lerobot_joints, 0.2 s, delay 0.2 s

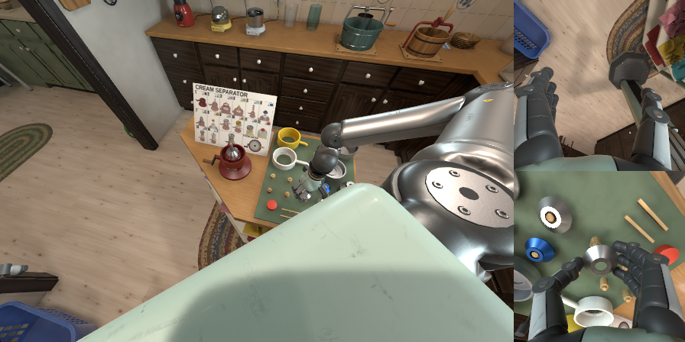R joints 82 82 -118 130 -61 -23 44, 291 -368 77, 0 1 -100, 4 100 1, 49, tips 0 -32 144, 23 28 146, 0 34 147, -23 28 146. L joints 5 139 -14 130 -50 32 -136, 347 437 365, 0 0 -100, 0 -100 0, 126, tips 0 76 145, 23 -74 147, 0 -74 147, -23 -74 147. Torso joints 827. Base. Head -29 57. Camera 113 -34 740, 47 -26 -84, -48 -88 0
{"right_j1.pos": 82.3, "right_j2.pos": 82.1, "right_j3.pos": -118.3, "right_j4.pos": 129.9, "right_j5.pos": -60.9, "right_j6.pos": -22.5, "right_j7.pos": 44.3, "right_grip.pos": 39, "right_thumb_x.pos": 0.0, "right_thumb_y.pos": -32.2, "right_thumb_z.pos": 144.5, "right_index_x.pos": 23.0, "right_index_y.pos": 27.5, "right_index_z.pos": 146.0, "right_middle_x.pos": 0.0, "right_middle_y.pos": 34.2, "right_middle_z.pos": 146.9, "right_ring_x.pos": -23.0, "right_ring_y.pos": 27.7, "right_ring_z.pos": 145.8, "left_j1.pos": 4.9, "left_j2.pos": 139.0, "left_j3.pos": -14.0, "left_j4.pos": 130.4, "left_j5.pos": -50.2, "left_j6.pos": 31.6, "left_j7.pos": -136.4, "left_grip.pos": 100, "left_thumb_x.pos": 0.0, "left_thumb_y.pos": 75.7, "left_thumb_z.pos": 144.9, "left_index_x.pos": 23.0, "left_index_y.pos": -74.1, "left_index_z.pos": 146.5, "left_middle_x.pos": 0.0, "left_middle_y.pos": -74.1, "left_middle_z.pos": 146.5, "left_ring_x.pos": -23.0, "left_ring_y.pos": -74.1, "left_ring_z.pos": 146.5, "t1.pos": 827.2, "forward.pos": 0.0, "left.pos": 0.0, "turn_left.pos": 0.0, "pan.pos": -28.6, "tilt.pos": 57.3}

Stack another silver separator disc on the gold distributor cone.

{"right_j1.pos": 91.1, "right_j2.pos": 69.6, "right_j3.pos": -114.8, "right_j4.pos": 127.3, "right_j5.pos": -70.0, "right_j6.pos": -13.5, "right_j7.pos": 57.5, "right_grip.pos": 27, "right_thumb_x.pos": 0.0, "right_thumb_y.pos": -26.5, "right_thumb_z.pos": 143.6, "right_index_x.pos": 23.0, "right_index_y.pos": 27.0, "right_index_z.pos": 146.0, "right_middle_x.pos": 0.0, "right_middle_y.pos": 24.8, "right_middle_z.pos": 145.6, "right_ring_x.pos": -23.0, "right_ring_y.pos": 26.8, "right_ring_z.pos": 145.6, "left_j1.pos": 5.0, "left_j2.pos": 139.0, "left_j3.pos": -14.0, "left_j4.pos": 130.4, "left_j5.pos": -50.2, "left_j6.pos": 31.7, "left_j7.pos": -136.5, "left_grip.pos": 100, "left_thumb_x.pos": 0.0, "left_thumb_y.pos": 75.7, "left_thumb_z.pos": 144.9, "left_index_x.pos": 23.0, "left_index_y.pos": -74.1, "left_index_z.pos": 146.5, "left_middle_x.pos": 0.0, "left_middle_y.pos": -74.1, "left_middle_z.pos": 146.5, "left_ring_x.pos": -23.0, "left_ring_y.pos": -74.1, "left_ring_z.pos": 146.5, "t1.pos": 827.0, "forward.pos": 0.0, "left.pos": 0.0, "turn_left.pos": 0.0, "pan.pos": -28.6, "tilt.pos": 57.3}
